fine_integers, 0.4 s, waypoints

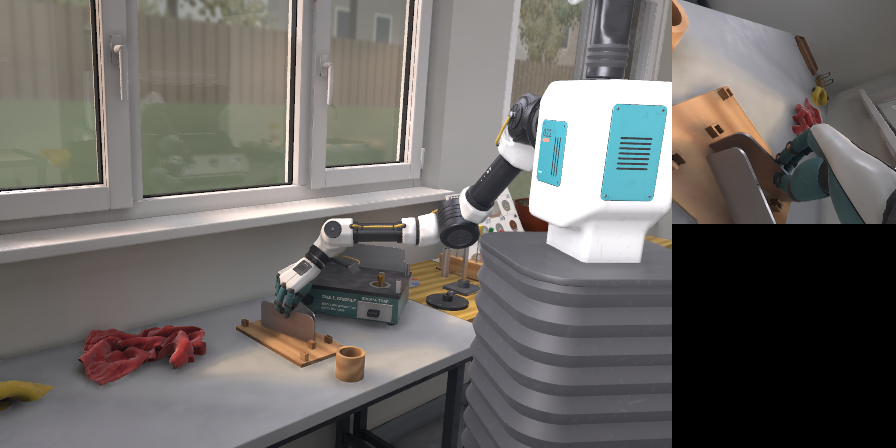R 492 -467 839, 27 -22 -94, 73 68 6, 0, tips 15 40 124, 24 53 126, 6 54 125, -10 41 59, -21 39 54. Base. Camera 582 965 1394, -14 -97 -22, -99 13 4
49168,-46690,83857,11281,25544,-1264,0,1477,4007,12422,2444,5257,12577,595,5410,12506,-987,4056,5882,-2054,3857,5429,0,0,0

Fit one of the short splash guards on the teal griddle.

48818,-48040,93873,12246,25129,-1445,0,1664,5385,11930,2223,4489,12288,612,4811,12213,-1007,4031,5871,-1985,3846,5459,-5,-1,2
